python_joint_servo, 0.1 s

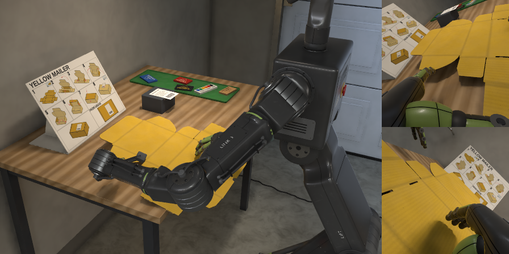R joints 8 28 -72 124 -37 -74 63, 326 -21 820, 38 2 -93, 89 25 37, 96, tips 15 -12 123, 21 106 124, 4 106 125, -13 107 122, -28 104 102. L joints 38 57 -47 78 106 -57 -50, 488 303 854, -8 -20 -98, -62 77 -11, 96, tips 99 17 82, 27 -143 97, 4 -153 102, -18 -145 97, -35 -115 95. Torso joints 463. Base. Camera -175 1158 1655, 39 -78 -48, -89 -45 1
right.servo_j([0.142, 0.486, -1.257, 2.163, -0.653, -1.286, 1.106])
right.gripper.move(0.096)
right.move_thumb(0.015, -0.012, 0.123)
right.move_index(0.021, 0.106, 0.124)
right.move_middle(0.004, 0.106, 0.125)
right.move_ring(-0.013, 0.107, 0.122)
right.move_little(-0.028, 0.104, 0.102)
left.servo_j([0.661, 0.994, -0.818, 1.365, 1.847, -0.998, -0.879])
left.gripper.move(0.096)
left.move_thumb(0.099, 0.017, 0.082)
left.move_index(0.027, -0.143, 0.097)
left.move_middle(0.004, -0.153, 0.102)
left.move_ring(-0.018, -0.145, 0.097)
left.move_little(-0.035, -0.115, 0.095)
torso.move(0.463)
base.move(0.000, 0.000, 0.000)

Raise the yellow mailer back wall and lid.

right.servo_j([0.109, 0.493, -1.285, 2.126, -0.804, -1.240, 1.172])
right.move_index(0.021, 0.107, 0.124)
left.servo_j([0.653, 0.942, -0.810, 1.289, 1.879, -1.014, -0.928])
left.move_thumb(0.109, 0.015, 0.067)
left.move_ring(-0.018, -0.144, 0.098)
left.move_little(-0.036, -0.119, 0.091)
